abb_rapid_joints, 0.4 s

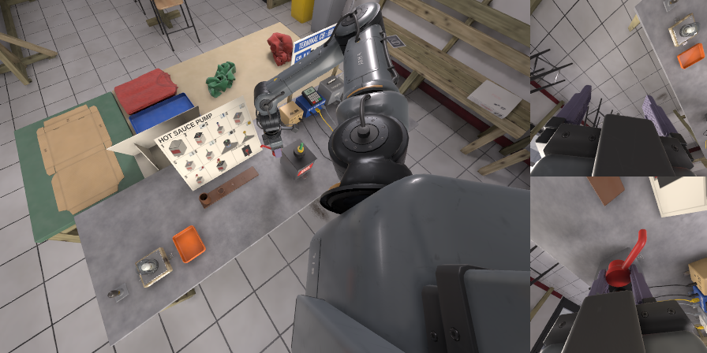R joints 62 94 -101 112 -63 -9 82, 205 -517 986, -18 0 -98, 40 -91 -7, 40. L joints -28 130 30 117 -69 28 142, 424 358 1284, 0 0 -100, 0 -100 0, 94. Torso joints 765. Base. Head -79 66. Camera 171 -59 1716, 8 -40 -91, -98 -19 0
T_ROB_R: MoveAbsJ [62.0,94.2,-100.7,112.1,-63.3,-9.0,81.7], vmax, fine, tool0;
T_ROB_R: g_MoveTo 40.1;
T_ROB_L: MoveAbsJ [-28.3,129.8,29.9,116.7,-68.9,28.1,142.0], vmax, fine, tool0;
T_ROB_L: g_MoveTo 94.0;
Set_torso [765.4];
Set_base [0.0,0.0,0.0];
Set_head [-79.1,65.7];

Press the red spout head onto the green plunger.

T_ROB_R: MoveAbsJ [60.8,98.3,-99.7,115.3,-60.5,-10.0,63.4], vmax, fine, tool0;
T_ROB_R: g_MoveTo 30.1;
Set_base [0.0,0.1,0.0];
